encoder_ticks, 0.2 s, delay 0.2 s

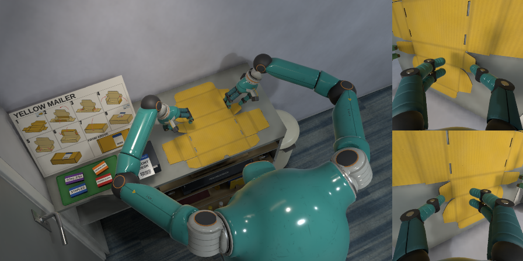R joints 71 49 -56 83 95 -74 -45, 528 -109 915, 1 43 -90, 2 90 43, 46, tips 0 -33 145, 12 30 146, -12 30 146. L joints 67 47 -48 83 91 -80 -48, 529 123 915, 0 -44 -90, 0 90 -44, 46, tips 0 33 145, 12 -31 146, -12 -31 146. Torso joints 481. Base. Camera -247 338 2332, 45 -16 -88, -39 -92 -4
2860,2606,1411,2997,3123,1207,1534,46,0,-33,145,12,30,146,-12,30,146,2808,2588,1505,2987,3082,1143,1498,46,0,33,145,12,-31,146,-12,-31,146,481,0,0,2048

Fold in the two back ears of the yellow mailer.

2797,2581,1474,2990,3187,1286,1473,33,0,-21,144,12,30,146,-12,30,146,2750,2560,1566,2980,3147,1215,1442,34,0,21,144,12,-31,146,-12,-31,146,479,0,0,2048
